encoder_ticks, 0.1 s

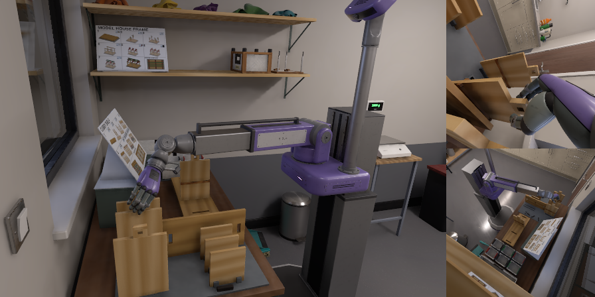R joints -11 91 217 37 -57 -103, 836 249 253, 58 1 -82, -2 100 0, 30, tips 15 25 122, 21 70 123, 4 70 123, -12 71 119, -28 72 108. Torso joints 710. Base. Camera 820 1174 757, -27 -91 -31, -96 27 3
1921,3088,217,2474,1399,877,30,15,25,122,21,70,123,4,70,123,-12,71,119,-28,72,108,710,0,0,2048

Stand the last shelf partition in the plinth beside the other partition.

1920,3057,217,2486,1423,855,20,15,30,122,21,64,123,4,63,123,-12,67,119,-28,70,108,710,0,0,2048
